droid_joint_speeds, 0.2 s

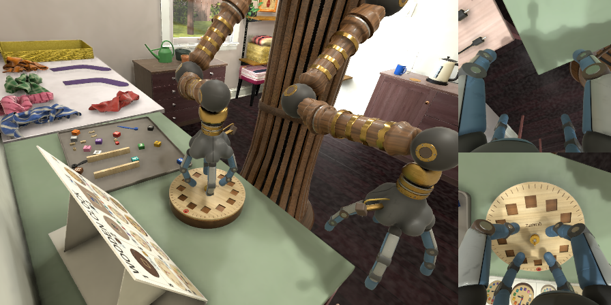R joints 27 38 -70 94 37 -105 11, 644 -41 80, 0 0 -100, 78 63 0, 80, tips 0 -55 179, 44 0 179, 0 44 179, -45 0 179. L joints -30 45 78 98 -45 -104 33, 629 439 106, 0 0 -100, 0 -100 0, 195, tips 0 110 179, 110 0 179, 0 -110 179, -110 0 179. Torso joints 432. Base. Camera 1187 284 603, -76 -37 -54, -50 86 10

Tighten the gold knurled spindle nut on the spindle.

[0.14, 0.29, -0.42, 0.02, 0.33, 0.20, -1.74, 0.71, 0.000, 0.043, 0.000, -0.038, 0.000, 0.001, 0.000, -0.039, 0.001, 0.039, 0.000, 0.001, 0.00, 0.00, 0.00, 0.00, 0.00, 0.00, 0.00, 0.00, 0.000, 0.000, 0.000, 0.000, 0.000, 0.000, 0.000, 0.000, 0.000, 0.000, 0.000, 0.000, -0.001, 0.000, 0.000, 0.00]
